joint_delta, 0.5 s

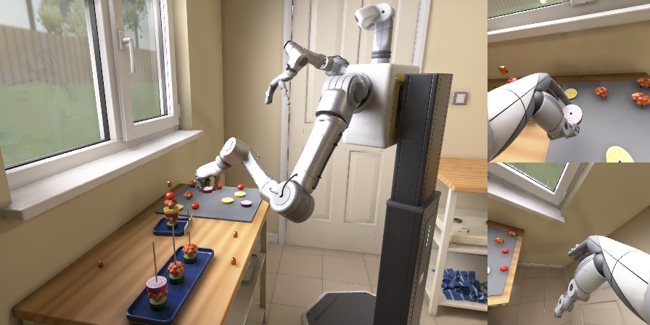R joints 91 50 -58 111 -111 96 -103, 559 -59 430, 0 0 -100, 100 0 0, 104, tips 9 -10 133, 25 112 135, 7 113 135, -11 113 131. L joints -2 38 -12 120 4 -77 89, 554 415 107, 34 -25 -90, -60 -80 0, 27, tips 13 -18 134, 16 -75 135, 7 -47 72, -11 -44 63. Torso joints 787. Base. Camera -397 1192 536, 67 -70 -26, -73 -69 -1

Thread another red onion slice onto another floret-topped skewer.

R500500499499499500500500 L361551647601567481506486t500488498i501511498m500499496r500498497 B500500500
